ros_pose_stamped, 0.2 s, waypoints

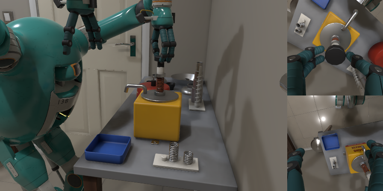R 328 -168 301, 0 -1 -100, 0 100 -1, 126, tips 0 -75 146, 12 74 147, -12 74 147. L 517 -22 265, 1 1 -100, -63 78 0, 45, tips 0 32 145, 12 -30 146, -12 -30 146. Camera 690 -731 368, -29 91 -31, 95 31 1
right_pose: {position: {x: 0.3279, y: -0.1685, z: 0.3012}, orientation: {x: 0.001, y: 1.000, z: -0.004, w: 0.001}}
right_gripper: {position: 0.1261}
right_thumb: {thumb_x: 0.0000, thumb_y: -0.0749, thumb_z: 0.1456}
right_index: {index_x: 0.0115, index_y: 0.0736, index_z: 0.1467}
right_middle: {middle_x: -0.0115, middle_y: 0.0736, middle_z: 0.1467}
left_pose: {position: {x: 0.5172, y: -0.0217, z: 0.2654}, orientation: {x: -0.335, y: 0.942, z: 0.000, w: 0.008}}
left_gripper: {position: 0.0447}
left_thumb: {thumb_x: 0.0000, thumb_y: 0.0318, thumb_z: 0.1453}
left_index: {index_x: 0.0115, index_y: -0.0301, index_z: 0.1461}
left_middle: {middle_x: -0.0115, middle_y: -0.0301, middle_z: 0.1462}

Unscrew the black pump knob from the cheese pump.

right_pose: {position: {x: 0.3280, y: -0.1684, z: 0.3012}, orientation: {x: 0.001, y: 1.000, z: -0.004, w: 0.001}}
left_pose: {position: {x: 0.5172, y: -0.0209, z: 0.2649}, orientation: {x: -0.318, y: 0.948, z: -0.001, w: 0.007}}
left_gripper: {position: 0.0451}
left_thumb: {thumb_x: 0.0000, thumb_y: 0.0316, thumb_z: 0.1453}
left_index: {index_x: 0.0115, index_y: -0.0297, index_z: 0.1461}
left_middle: {middle_x: -0.0115, middle_y: -0.0294, middle_z: 0.1461}
